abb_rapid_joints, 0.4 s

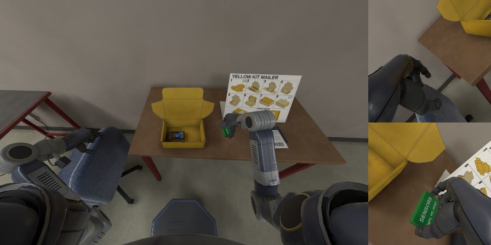R joints 44 23 -43 114 17 -92 1, 475 -226 142, 0 -4 -100, 99 12 0, 47, tips 16 5 125, 15 88 126, 6 45 62, -10 43 56, -22 42 51. L joints 82 21 -29 109 57 -99 -48, 382 400 157, 19 -7 -98, -92 33 -21, 32, tips 15 -15 125, 15 -80 125, 6 -43 75, -10 -40 66, -21 -39 59. Torso joints 609. Base. Head 0 52. Camera 108 0 664, 62 0 -78, 0 -100 0
T_ROB_R: MoveAbsJ [43.9,22.9,-43.2,113.7,16.6,-92.2,1.0], vmax, fine, tool0;
T_ROB_R: g_MoveTo 46.8;
T_ROB_R: Set_thumb [15.7,4.7,125.1];
T_ROB_R: Set_index [15.4,87.9,125.9];
T_ROB_R: Set_middle [6.4,45.1,62.5];
T_ROB_R: Set_ring [-10.0,42.8,55.8];
T_ROB_R: Set_little [-21.9,41.6,50.8];
T_ROB_L: MoveAbsJ [82.2,20.5,-28.9,109.1,56.9,-99.0,-48.5], vmax, fine, tool0;
T_ROB_L: g_MoveTo 31.7;
T_ROB_L: Set_thumb [15.2,-14.8,124.6];
T_ROB_L: Set_index [15.3,-79.5,125.2];
T_ROB_L: Set_middle [6.2,-43.4,74.6];
T_ROB_L: Set_ring [-9.6,-40.0,65.6];
T_ROB_L: Set_little [-21.2,-38.9,59.2];
Set_torso [609.0];
Set_base [0.0,0.0,0.0];
Set_head [-0.1,51.5];

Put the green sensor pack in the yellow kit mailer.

T_ROB_R: MoveAbsJ [25.9,28.2,-46.9,106.4,6.4,-90.7,21.5], vmax, fine, tool0;
T_ROB_R: g_MoveTo 31.5;
T_ROB_R: Set_thumb [17.8,43.6,119.1];
T_ROB_R: Set_index [17.9,49.7,119.4];
T_ROB_R: Set_middle [6.5,45.2,62.4];
T_ROB_R: Set_ring [-10.1,43.0,55.8];
T_ROB_R: Set_little [-21.6,41.6,50.7];
T_ROB_L: MoveAbsJ [82.3,20.5,-28.9,109.1,57.0,-99.1,-48.5], vmax, fine, tool0;
T_ROB_L: g_MoveTo 31.9;
T_ROB_L: Set_thumb [15.2,-14.5,124.6];
T_ROB_L: Set_index [15.5,-79.3,125.5];
T_ROB_L: Set_middle [6.2,-43.4,74.7];
T_ROB_L: Set_ring [-9.7,-40.0,65.7];
T_ROB_L: Set_little [-20.9,-38.9,59.3];
